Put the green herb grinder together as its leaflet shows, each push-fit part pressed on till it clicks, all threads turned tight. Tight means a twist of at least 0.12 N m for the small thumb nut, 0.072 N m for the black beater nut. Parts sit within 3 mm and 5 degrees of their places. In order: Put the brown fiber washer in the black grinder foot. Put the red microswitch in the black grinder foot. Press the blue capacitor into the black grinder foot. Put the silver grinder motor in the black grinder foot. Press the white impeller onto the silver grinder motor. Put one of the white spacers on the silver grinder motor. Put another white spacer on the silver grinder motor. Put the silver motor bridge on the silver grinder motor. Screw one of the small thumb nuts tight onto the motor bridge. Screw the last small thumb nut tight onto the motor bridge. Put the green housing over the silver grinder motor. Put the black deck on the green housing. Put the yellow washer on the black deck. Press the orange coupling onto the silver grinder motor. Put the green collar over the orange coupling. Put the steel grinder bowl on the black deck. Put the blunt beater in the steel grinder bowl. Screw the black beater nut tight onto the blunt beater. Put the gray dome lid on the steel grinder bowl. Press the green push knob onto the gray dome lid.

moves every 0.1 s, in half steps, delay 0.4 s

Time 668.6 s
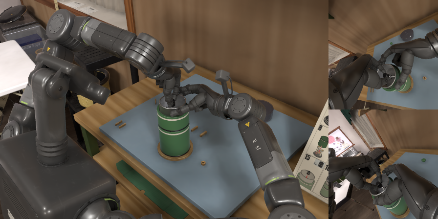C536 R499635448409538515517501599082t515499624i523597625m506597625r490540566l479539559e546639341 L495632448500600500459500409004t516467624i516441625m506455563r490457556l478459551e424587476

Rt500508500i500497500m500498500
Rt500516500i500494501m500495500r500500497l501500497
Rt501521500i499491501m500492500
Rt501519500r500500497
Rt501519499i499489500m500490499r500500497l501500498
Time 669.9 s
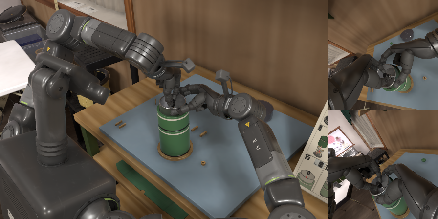C536 R499635448409538515517501599071t515505624i524592625m506590625r491540559l479539554e546639341 L495632448500600500459500409004t516467624i516441625m506455563r490457556l478459551e424587476

L498502502
L498504502
Rr500501499l500501499 L498506502
L498504500
L496504500
L496504500
hold
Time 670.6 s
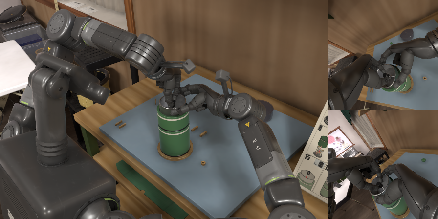C536 R499635448409538515517501599071t515505624i524592625m506590625r490542556l478541551e546639341 L495633449500600500459500409004t516467624i516441625m506455563r490457556l478459551e424588477

L498502500
L498504500
hold
L496504500
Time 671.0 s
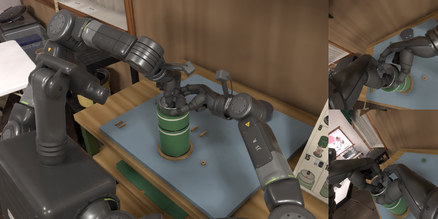C536 R499635448409538515517501599071t515505624i524592625m506590625r490542556l478542551e546639341 L495634449500600500459500409004t516467624i516441625m506455563r490457556l478459551e424588477

L496504500
L496504500
L496502500
hold
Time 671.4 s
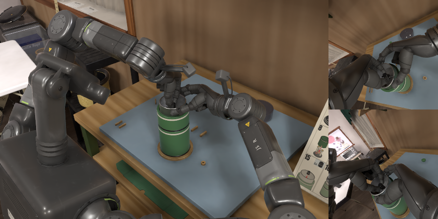C536 R499635448409538515517501599071t515505624i524591625m506590625r490542556l478542551e546639341 L495635449500600500459500409004t516467624i516441625m506455563r490457556l478459551e425588477

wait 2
L498498498t501492498i501508498
L498496496t500498499i500502499
Lt500501500i500499500
Lt500502500
Lt500503500i500499500
